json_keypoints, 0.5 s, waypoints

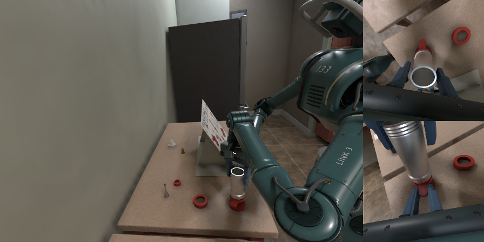R 337 162 47, 9 85 -52, 99 -11 0, 19. L 342 206 134, 0 0 -100, 92 -40 0, 55. Base. Camera 274 727 555, 42 -83 -36, -91 -41 -10
{"right": {"points": [326.6, 59.5, 108.6, 318.0, 163.7, 46.6, 356.9, 159.5, 46.4]}, "left": {"points": [341.8, 205.9, 254.1, 376.6, 190.6, 134.2, 307.4, 220.8, 134.1]}, "base": [0.0, 0.0, 0.000]}

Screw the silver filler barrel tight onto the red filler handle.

{"right": {"points": [326.5, 59.6, 108.3, 327.5, 162.8, 46.2, 347.4, 160.6, 46.2]}, "left": {"points": [341.8, 205.4, 254.1, 374.5, 207.8, 134.1, 309.2, 203.6, 134.1]}, "base": [0.2, -0.1, 0.000]}
